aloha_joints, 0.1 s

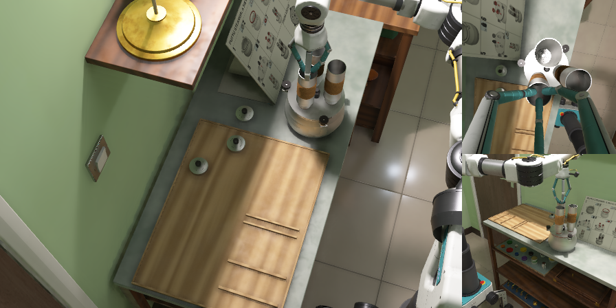R joints 78 85 -71 89 -93 98 25, 435 -539 287, -1 -3 -100, -93 37 0, 12, tips 0 -12 199, 11 7 199, -11 7 199. Torso joints 473. Base. Camera 277 490 1747, 17 -44 -88, -96 -29 -4
[1.363, 1.479, -1.231, 1.555, -1.624, 1.714, 0.444, 0.07, 0.000, -0.012, 0.199, 0.011, 0.007, 0.199, -0.011, 0.007, 0.199, 0.473, 0.000, 0.000, 0.000]

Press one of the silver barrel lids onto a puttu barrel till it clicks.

[1.382, 1.476, -1.213, 1.553, -1.624, 1.750, 0.443, 0.07, 0.000, -0.012, 0.199, 0.011, 0.006, 0.200, -0.011, 0.007, 0.199, 0.473, 0.000, 0.000, 0.000]
